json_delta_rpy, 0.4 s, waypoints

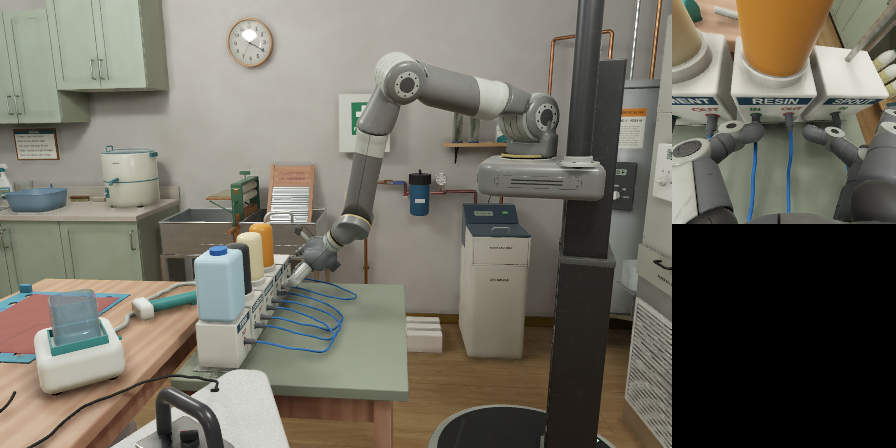R 678 201 806, 74 2 -67, 16 -98 15, 47, tips 0 -36 158, 30 123 158, 0 33 160, -30 117 163. Camera -16 1428 1276, 40 -89 -21, -92 -40 -2

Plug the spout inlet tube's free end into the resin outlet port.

{"arm": {"position": {"x": -46.6, "y": 26.1, "z": 46.9}, "rotation": {"roll": -0.6, "pitch": 0.0, "yaw": 2.6}, "thumb": {"thumb_x": 0.0, "thumb_y": -0.6, "thumb_z": 0.3}, "index": {"index_x": 0.0, "index_y": 1.0, "index_z": -1.3}, "middle": {"middle_x": 0.0, "middle_y": 1.9, "middle_z": -0.1}, "ring": {"ring_x": 0.0, "ring_y": 3.7, "ring_z": -3.5}}}
